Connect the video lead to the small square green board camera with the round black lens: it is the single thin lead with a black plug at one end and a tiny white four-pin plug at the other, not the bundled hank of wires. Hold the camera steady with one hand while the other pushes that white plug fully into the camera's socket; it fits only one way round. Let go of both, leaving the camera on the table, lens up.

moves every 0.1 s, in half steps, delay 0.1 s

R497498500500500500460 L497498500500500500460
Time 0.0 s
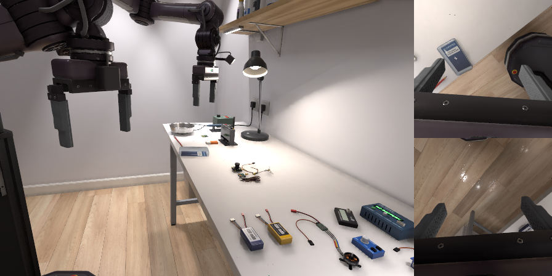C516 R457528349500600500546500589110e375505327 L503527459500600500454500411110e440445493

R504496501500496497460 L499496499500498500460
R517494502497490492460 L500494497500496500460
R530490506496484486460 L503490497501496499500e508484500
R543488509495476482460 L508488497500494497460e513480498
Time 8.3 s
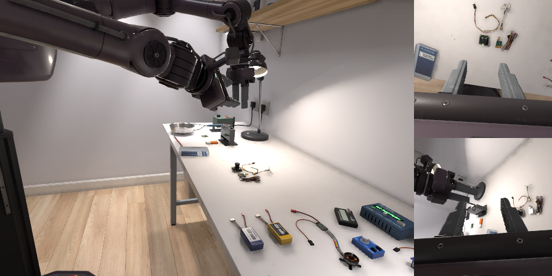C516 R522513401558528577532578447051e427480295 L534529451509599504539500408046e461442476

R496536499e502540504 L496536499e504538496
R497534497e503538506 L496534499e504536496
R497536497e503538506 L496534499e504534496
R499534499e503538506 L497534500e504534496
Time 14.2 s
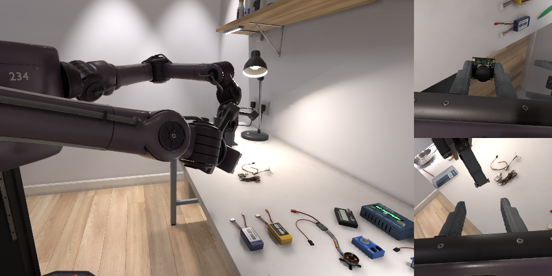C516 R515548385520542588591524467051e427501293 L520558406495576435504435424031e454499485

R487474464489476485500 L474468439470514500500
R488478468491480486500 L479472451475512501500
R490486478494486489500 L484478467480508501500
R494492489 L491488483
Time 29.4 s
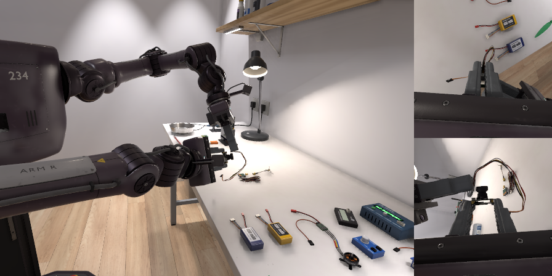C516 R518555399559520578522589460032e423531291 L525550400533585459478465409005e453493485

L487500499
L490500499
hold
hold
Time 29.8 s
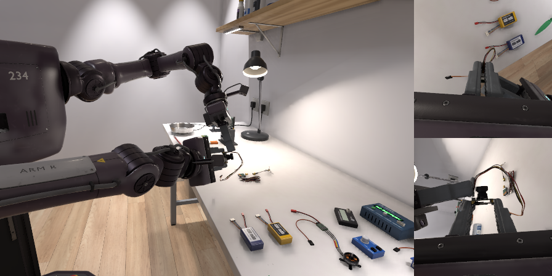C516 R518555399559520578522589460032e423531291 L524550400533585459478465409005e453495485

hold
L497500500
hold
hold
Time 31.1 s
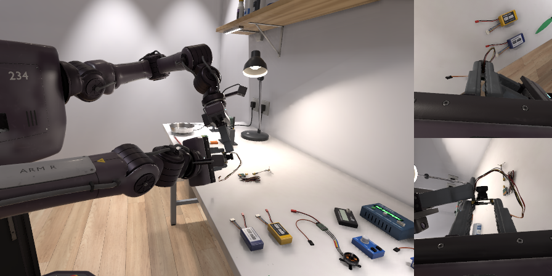C516 R518555399559520578522589460032e423531291 L523551400534585459478465409005e452496486

hold
hold
hold
L496500499502502504500
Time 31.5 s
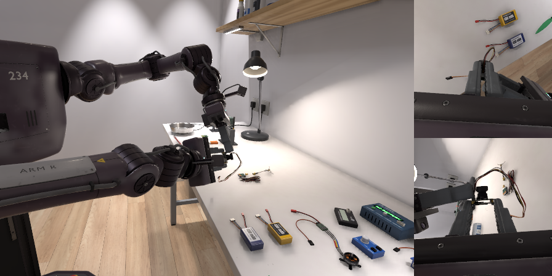C516 R518555399559521578522589460032e423531291 L523551400533585459478465409005e452496486

L494500500502502507500
L493500499503502508500
L493500499503504508500
hold
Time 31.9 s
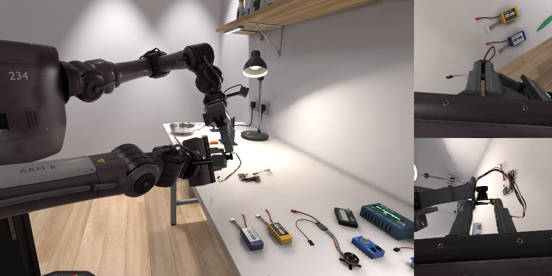C516 R518555399559521578522589460032e423531291 L522551400529587460479465409005e454492484

hold
L497498500499500501500
L499498499499500501514
L499498499500500500504
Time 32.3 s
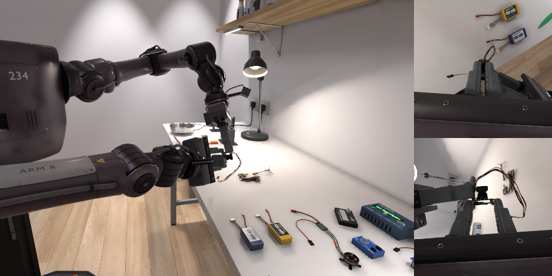C516 R518555399559521578522589460032e423531291 L522551400527587459478464409005e454491484

hold
hold
hold
hold
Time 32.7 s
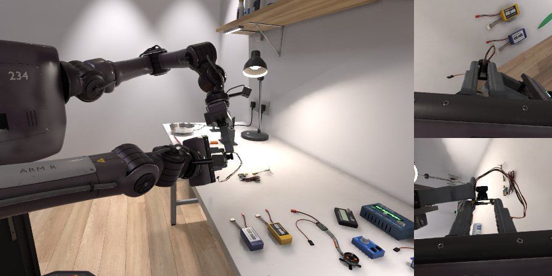C516 R518554398559520578522589460032e423531291 L522551400527587460478465409016e454491484

hold
hold
hold
L503496500
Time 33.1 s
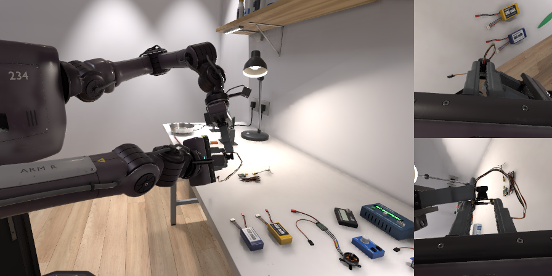C516 R518555399559520578522589460032e423531291 L523551400527587460478465409009e454491484

L506496500500500500503
L504496498500500500503
L499498499500500500503
L497498500500500500503
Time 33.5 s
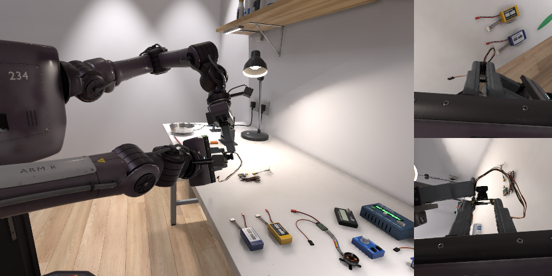C516 R518555399559520578522589460032e423531291 L524551400527587460478465409012e454490483

L497498500500500500495
hold
hold
hold
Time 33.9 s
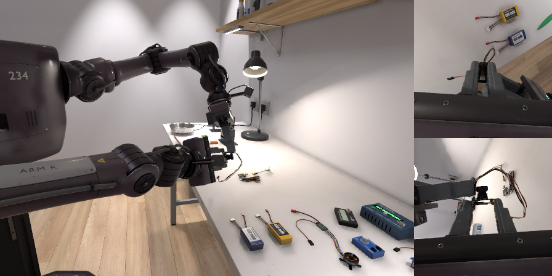C516 R518555399559520578522589460032e423531291 L524551400527588460478464409006e454490483

hold
L494498500
L492500500
L490500499
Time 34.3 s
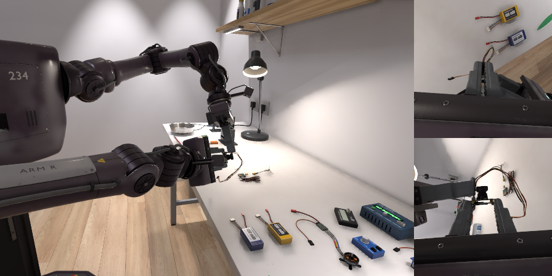C516 R518555399559520578522589460032e423531291 L524551400527587460478464409004e454490483

L492500500
L492500500
hold
L493500499
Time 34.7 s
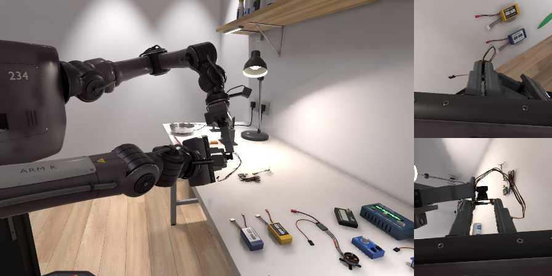C516 R518555399559520578522589460032e423531291 L523551400527587459478464409004e454491484

hold
hold
hold
L497498500
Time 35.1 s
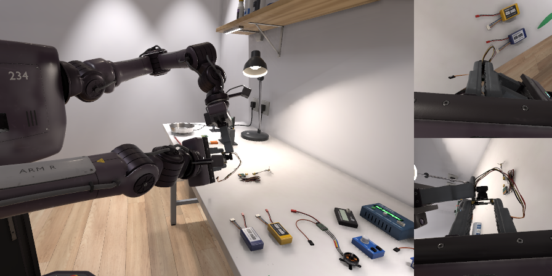C516 R517555399558521579522589460032e423531291 L523551400527587460478465409004e454491484

L500498500
L501498499
L501496499500500500508
hold
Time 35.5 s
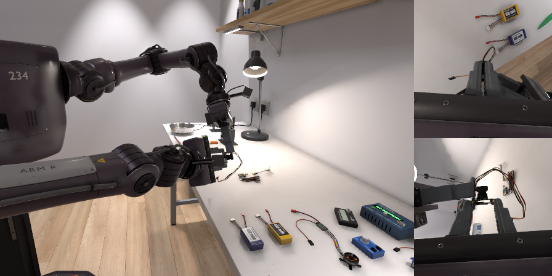C516 R518555398559520578522589460032e423531291 L523551400527587459479464409004e454490483

L497498500
hold
hold
L499498499
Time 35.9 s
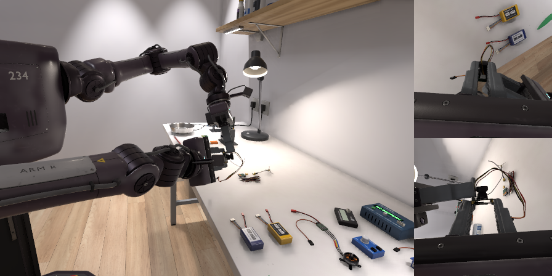C516 R518555399559520578522589460032e423531291 L523551400527587459479464409012e454490483

hold
L499496499
hold
hold
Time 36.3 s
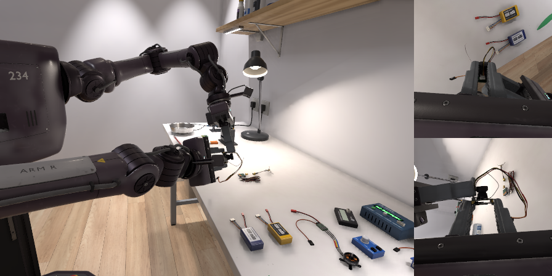C516 R518555399559520578522589460032e423531291 L524551400527587459478464409012e454490483

L497498500
hold
hold
hold
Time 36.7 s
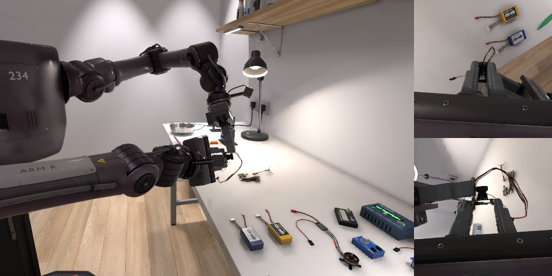C516 R518555399559520578522589460032e423531291 L524551400527587459479464409012e454490483

hold
hold
hold
hold
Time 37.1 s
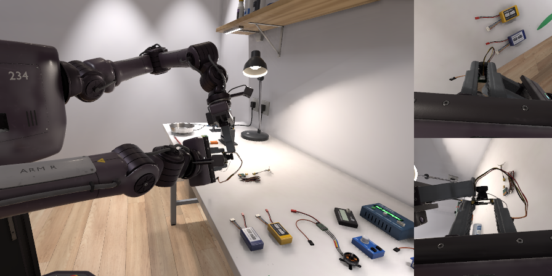C516 R518555399559520578522589460032e423531291 L524551400527587459479464409012e454490483

hold
hold
hold
hold
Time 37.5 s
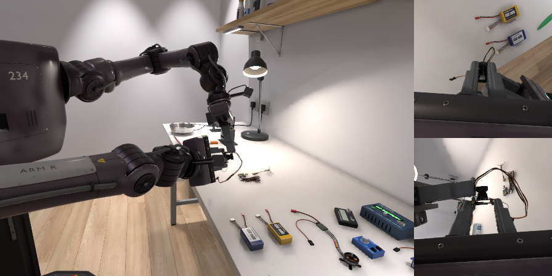C516 R518555399559520578522589460032e423531291 L524551400527587459479464409012e454490483

hold
hold
hold
hold
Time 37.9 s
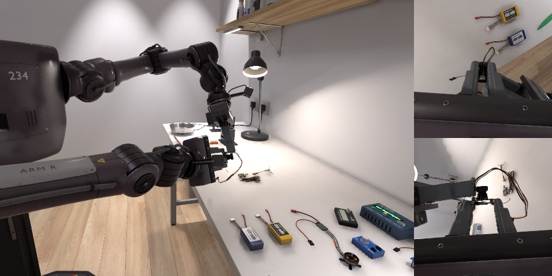C516 R518555399559520578522589460032e423531291 L524551400527587459479464409012e454490483

hold
hold
hold
hold
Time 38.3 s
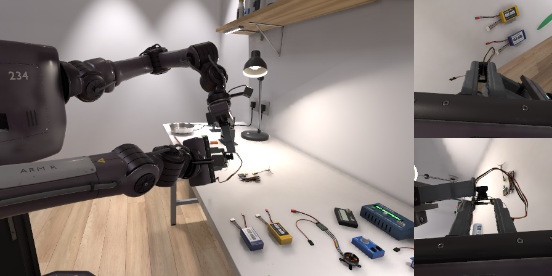C516 R518555399559520578522589460032e423531291 L524551400527587459479464409012e454490483

hold
hold
hold
hold
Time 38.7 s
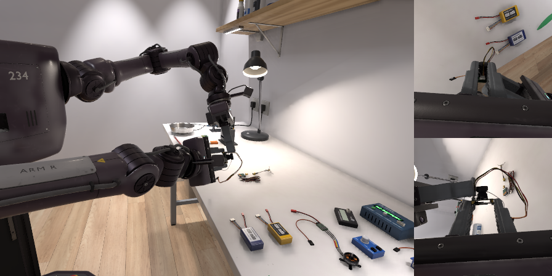C516 R518555399559520578522589460032e423531291 L524551400527587459479464409012e454490483

hold
hold
hold
hold
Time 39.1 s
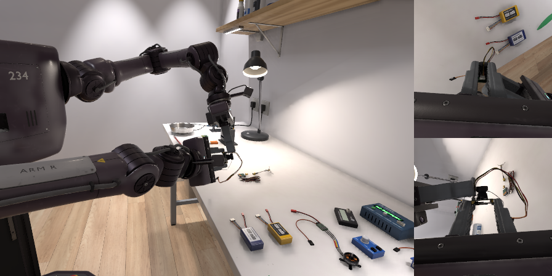C516 R518555399559520578522589460032e423531291 L524551400527587459479464409012e454490483

L497498500500500500534
R499496501498496493500 L497494503501500501500
R497492503496494486500 L497488506502502504500
R499490504495492479500 L498482509502502507500
R499490507493488472500 L498480511503502508500
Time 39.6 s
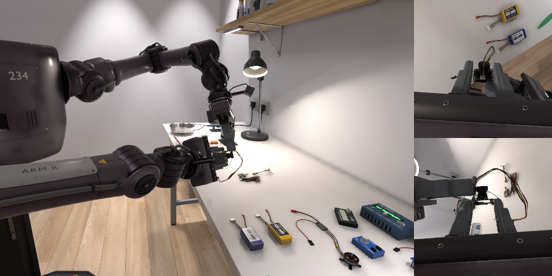C516 R518554399557517580532586459032e423530291 L524549401523589460479465409043e454488482

R499490507493486469500 L496478513502504510500
R499488507496486469500 L494480513502504510500
R499488507494488471500 L492482512502502510500
R499490507493488469500 L492482512502502510500
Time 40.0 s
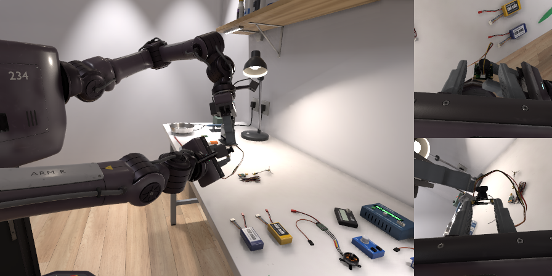C516 R519552401552509585555573459032e425530293 L523545404516591461479464409046e455484480

R499488507493486469500 L491484510502502510500
R499488507494486471500 L491488510502502510500
R499488507494488471500 L490490508502504510500
R499488507493488469500 L490492508501504511500
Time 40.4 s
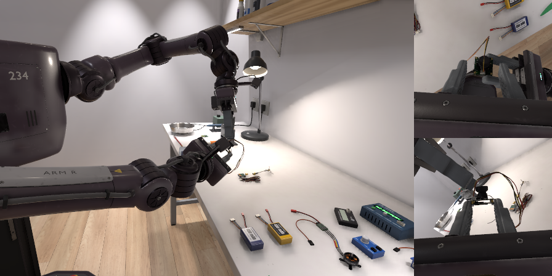C516 R519550403544502590574556462032e426529297 L522542407508592462480464409046e455480478

R499488507493486469500 L490494508501504511500
R498488509493486469500 L492494506502502510500
R499488507494488471500 L495496506502502510500
R499488507494488471500 L493498505502504510500
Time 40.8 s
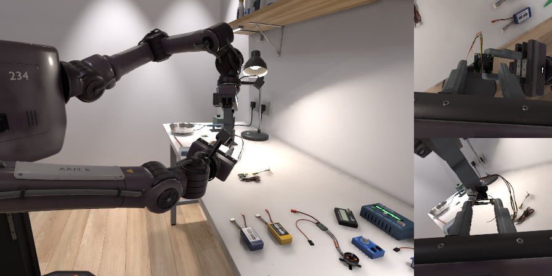C516 R519547405535498594588535468032e429527302 L521542408499593463481463409046e457477475

R499488507493488469500 L496500504502504510500
R499488507494488471500 L497500503500504508500
R499492504496490478500 L497502500500502506500e509482478
R497494503496494486500 L497506497502500504500e506484481
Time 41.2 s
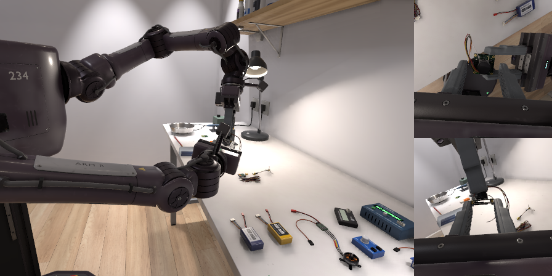C516 R520546406526496597596514475032e431526308 L521542409492593463481463409046e458474471

L494508495500500503500e505494488
L494512495
R497498500501500499500 L494510495
L496506496
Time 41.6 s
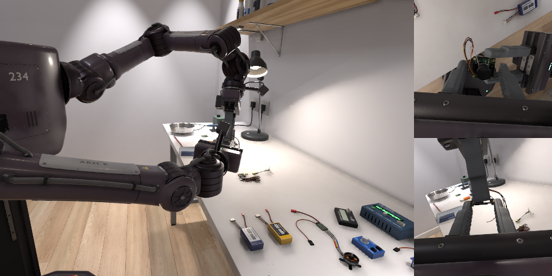C516 R520545407524496597596511476032e431526308 L520545408491593464482462409046e459474470

L496502499
hold
hold
hold
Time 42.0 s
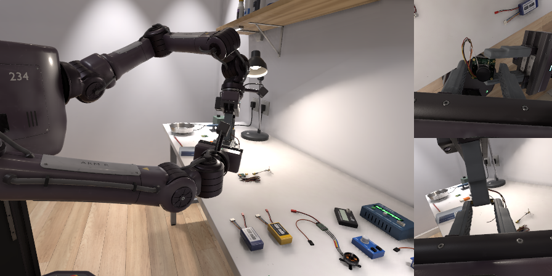C516 R520545407524496597596511476032e431526309 L520545408491593464482462409046e459474471

hold
hold
L499498499500500500477
hold
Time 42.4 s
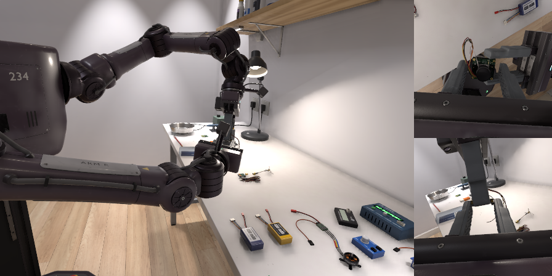C516 R520545407524496597596511476032e431526309 L520545408491593463482462409046e459474471

hold
hold
hold
hold
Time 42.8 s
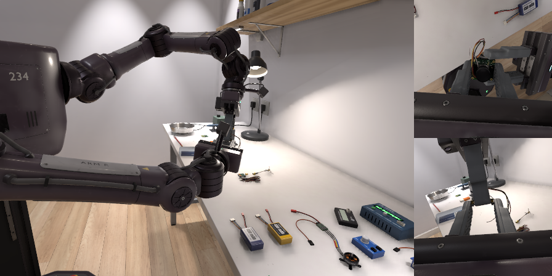C516 R520545407524496597596511476032e431526309 L520545408491593463482462409031e459474470

hold
hold
hold
hold
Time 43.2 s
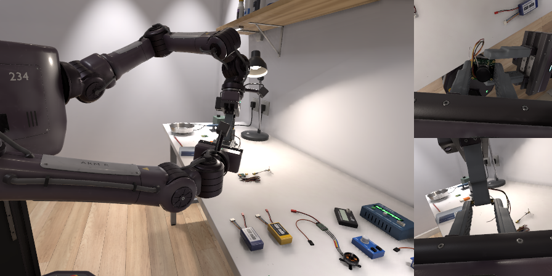C516 R520545407524496597596511476032e431527309 L520545408491593463482462409031e459474470

hold
R497498497500500500515
hold
hold
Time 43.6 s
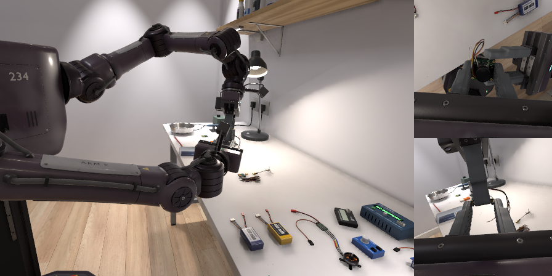C516 R520545407524496597597511476032e431527309 L520545408491593463482462409031e459474470

hold
hold
hold
hold
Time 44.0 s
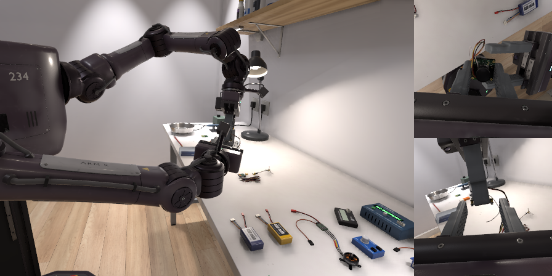C516 R520545407524496597596511476047e431527309 L520545408491593463482462409031e459474470

hold
R492498488
R489498471
R486498450 L496498499
R481500434 L497498500501500499500
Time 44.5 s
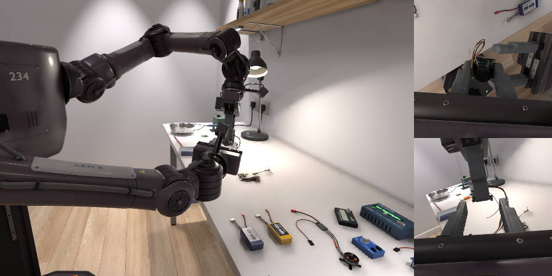C516 R519545401525496597596511476047e429526303 L520545408491593463482462409031e459474471

R478502420 L501502511504496498500
R477502415 L506506527507490498500
R479500427 L514512547513482498500
R483500447 L522518565518476498500
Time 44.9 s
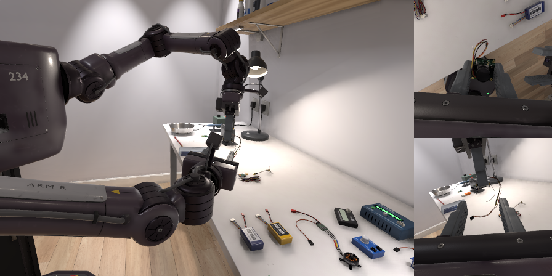C516 R514546383525496597596511476047e424524289 L522547414495595468488468406031e458474471

R490500472 L525520574521472495500
L525520574521472495500
L524520575522472496500e502486489
L524520575522472496500e503482484
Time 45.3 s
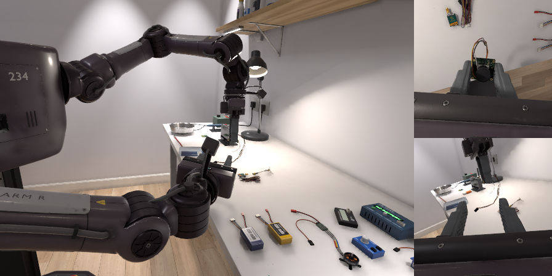C516 R513546380524496597596511476047e423524287 L529552430503599483509483402031e457473472

L523518572521472495500e506490487
L521520573521472495500
L520524567520474496500
L515532554517480496500
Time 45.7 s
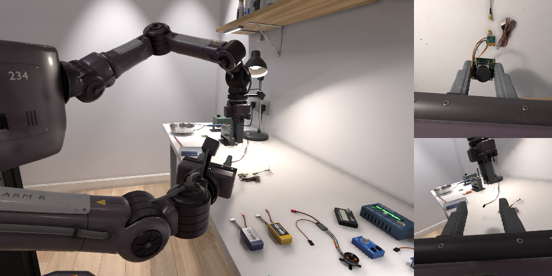C516 R513546380524496597596511476047e423524287 L534558446507600500529498404031e459472470

L507548534511488497500
L501562514
L497570503
L497568500
